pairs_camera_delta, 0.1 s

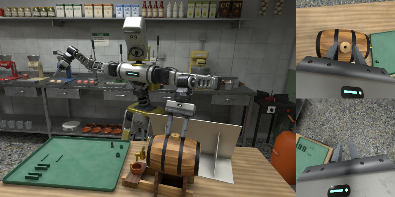R -644 -159 1299, -56 82 -5, -46 -27 84, 23. L 108 135 737, -22 97 -14, -90 -15 40, 48. Base. Camera 1403, 2 -96 -29

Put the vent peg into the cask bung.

R: position x=+0 y=+0 z=+0 | L: position x=+1 y=-24 z=+0 | base forward=+0 left=+0 turn_left=+0.0
